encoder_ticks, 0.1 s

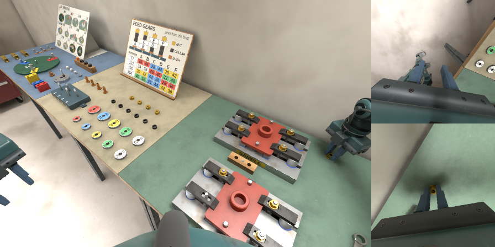R joints 63 62 -78 55 -94 72 -107, 479 -549 879, 0 0 -100, -98 -18 0, 16. L joints 78 88 -80 129 -92 88 -80, 319 355 1032, 0 0 -100, 86 -52 0, 41. Torso joints 475. Base. Camera 112 -5 1408, 72 -4 -69, -5 -100 0
2759,2750,1159,2679,982,2872,827,16,2935,3053,1137,3521,1006,3053,1139,41,475,0,0,2048

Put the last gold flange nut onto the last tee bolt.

2787,2784,1164,2746,972,2909,840,7,2935,3053,1137,3521,1006,3053,1139,41,476,0,0,2048
